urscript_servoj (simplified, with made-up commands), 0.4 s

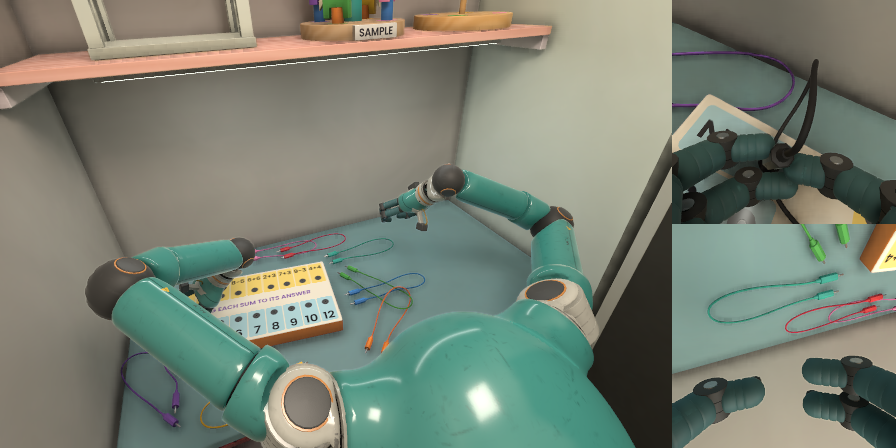R joints 94 74 -29 124 69 -88 -18, 573 -180 192, 66 20 -72, -1 97 26, 22, tips 0 -20 129, 12 19 131, -12 19 131. L joints 141 74 -120 104 76 -99 -107, 539 421 70, 4 73 -68, 94 21 28, 0, tips 0 8 129, 12 -14 132, -12 1 127. Torso joints 301. Base. Camera -167 269 716, 79 -30 -54, -37 -93 -4
right: servoj([1.6346, 1.2959, -0.5009, 2.1712, 1.1971, -1.5354, -0.3164])
right: rq_move(210)
right: set_thumb([0.000, -0.020, 0.129])
right: set_index([0.012, 0.019, 0.131])
right: set_middle([-0.012, 0.019, 0.131])
left: servoj([2.4688, 1.2919, -2.1028, 1.8153, 1.3309, -1.7297, -1.8610])
left: rq_move(255)
left: set_thumb([0.000, 0.008, 0.129])
left: set_index([0.012, -0.014, 0.132])
left: set_middle([-0.012, 0.001, 0.127])
set_torso([0.301])
set_base([0.000, 0.000, 0.0000])

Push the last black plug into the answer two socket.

left: servoj([2.4600, 1.3022, -2.0948, 1.8084, 1.3342, -1.7067, -1.8709])
left: set_thumb([0.000, -0.004, 0.120])
left: set_index([0.012, 0.007, 0.118])
left: set_middle([-0.012, 0.007, 0.123])
